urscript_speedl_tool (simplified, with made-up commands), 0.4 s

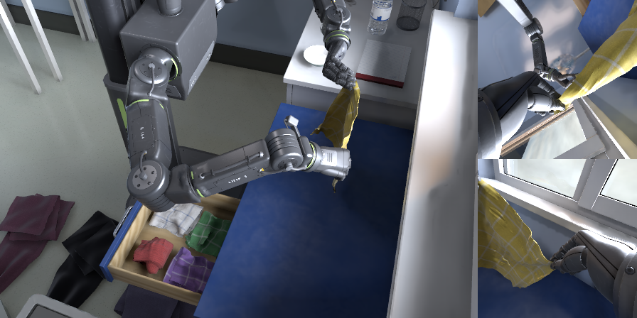R 204 856 693, 23 88 42, 97 -18 -15, 0, tips 10 36 105, 17 41 105, 3 41 106, -11 38 102, -23 40 91. L 251 777 876, 55 19 -81, 83 0 56, 0, tips 12 -35 106, 17 -43 106, 2 -40 106, -10 -38 102, -23 -40 91. Base. Camera 1217, -2 77 64, 100 3 0

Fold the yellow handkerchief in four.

right: speedl(in_tool([-0.014, -0.032, -0.040, -0.06, -0.32, -0.11]), a=5)
right: rq_move(255)
right: set_thumb([0.000, 0.000, 0.000])
right: set_index([0.000, 0.000, 0.000])
right: set_middle([0.000, 0.000, 0.000])
right: set_ring([0.000, 0.000, 0.000])
right: set_little([0.000, 0.000, 0.000])
left: speedl(in_tool([0.068, -0.013, 0.006, 0.56, -0.06, 0.11]), a=5)
left: rq_move(255)
left: set_thumb([0.000, 0.000, 0.000])
left: set_index([0.000, 0.000, 0.000])
left: set_middle([0.000, 0.000, 0.000])
left: set_ring([0.000, 0.000, 0.000])
left: set_little([0.000, 0.000, 0.000])
set_base([0.000, 0.000, 0.000])
